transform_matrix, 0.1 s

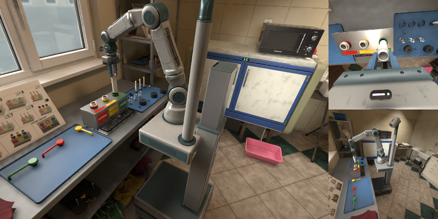R 516 21 1080, 0 0 -100, 6 -100 0, 31. Base. Camera -289 776 1483, 41 -74 -52, -86 -51 5
matrix: 0.998 0.060 0.004 0.516 0.060 -0.998 -0.002 0.021 0.004 0.002 -1.000 1.080; gripper: 0.031
base: 0.000 0.000 0.000

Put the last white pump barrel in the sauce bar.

matrix: 0.998 0.061 0.005 0.517 0.061 -0.998 -0.002 0.021 0.005 0.002 -1.000 1.068; gripper: 0.000
